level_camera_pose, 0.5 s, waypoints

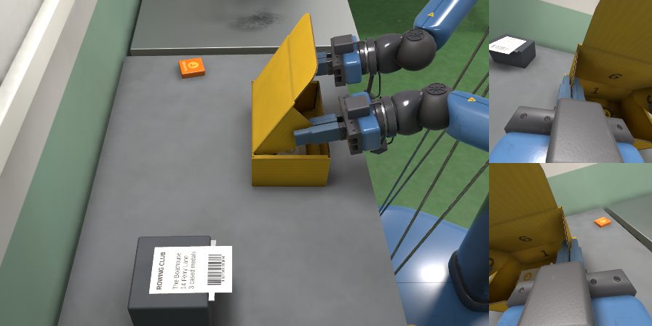R 93 586 810, -97 22 7, 7 3 100, 6. L 90 585 623, -98 21 -5, -6 -3 100, 6. Base. Camera 1504, -1 73 69, 100 1 0
R523646453403522507507503600006 L523646406402521495494497600006 B500500500

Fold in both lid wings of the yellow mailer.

R525650452400505506506504600001 L524650406400505496496496600000
